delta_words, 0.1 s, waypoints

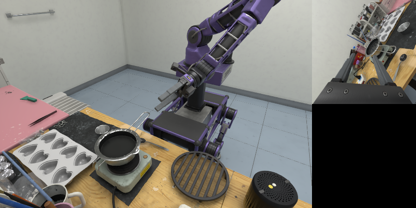R 8 309 502, -72 20 -66, -19 87 46, 55. Camera 501, -1 53 85, 100 2 0

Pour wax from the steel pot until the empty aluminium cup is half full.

R down 20 near 10 tipnear 3 ccw 2 tipright 2
